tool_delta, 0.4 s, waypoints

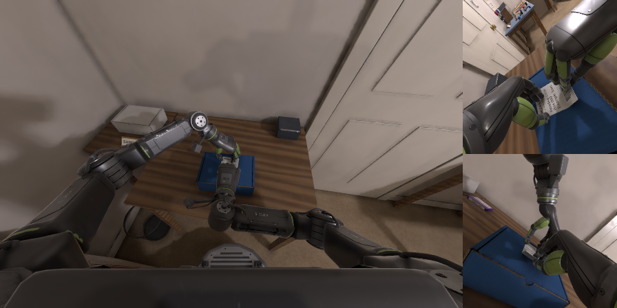R -21 538 319, 7 84 54, 8 -54 84, 0, tips 16 41 124, 22 52 126, 4 52 124, -13 48 121, -27 49 110. L -19 550 398, 0 100 0, -100 0 9, 34, tips 15 -22 124, 21 -71 125, 4 -71 125, -12 -72 121, -27 -74 109. Base. Head 0 52. Camera 1411, 0 79 61, 100 0 0

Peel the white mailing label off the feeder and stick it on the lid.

R501500500500500500500t502513495i499492497m500497499r500498499 L500501511499500500501t500500500i500499500r500499500l500500500 B500500500
